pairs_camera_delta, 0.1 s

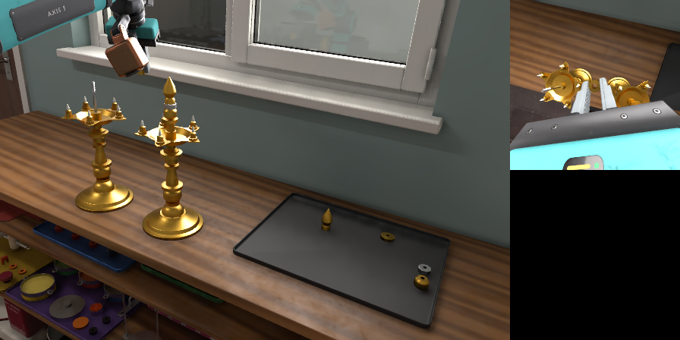R -284 -256 1053, -2 66 75, 100 6 -3, 19. Base. Camera 622, 6 -90 -42

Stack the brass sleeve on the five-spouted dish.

position x=-75 y=-7 z=+7 rotation rx=+0.3 ry=-3.4 rz=-1.0 grip=-19 | base forward=+0 left=+0 turn_left=+0.0
